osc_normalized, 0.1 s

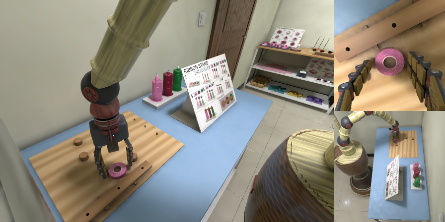R 590 221 821, -1 0 -100, 50 87 -1, 70. Base. Camera 288 416 1262, 44 -70 -55, -83 -56 5

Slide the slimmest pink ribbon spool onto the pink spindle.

[-0.002, -0.001, -0.018, 0.000, 0.000, 0.000, 0.28, 0.000, 0.000, 0.000]
